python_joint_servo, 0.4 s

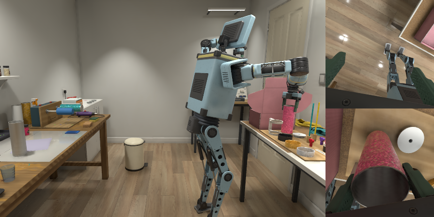R joints 115 46 -116 102 -80 78 -143, 442 -265 187, -12 -3 -99, 25 -97 0, 74. L joints -2 139 34 93 138 -96 28, 388 334 537, 0 0 -100, 0 -100 0, 110. Torso joints 499. Base. Camera -811 -1513 472, 24 95 -18, 97 -24 0
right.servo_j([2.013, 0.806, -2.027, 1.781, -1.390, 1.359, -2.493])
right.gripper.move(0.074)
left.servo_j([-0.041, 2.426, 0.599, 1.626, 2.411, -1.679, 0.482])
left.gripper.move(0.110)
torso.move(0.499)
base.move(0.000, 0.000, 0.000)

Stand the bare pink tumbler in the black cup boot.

right.servo_j([2.119, 0.819, -2.009, 1.798, -1.312, 1.440, -2.501])
right.gripper.move(0.062)
left.servo_j([-0.034, 2.425, 0.599, 1.626, 2.411, -1.682, 0.483])
torso.move(0.498)
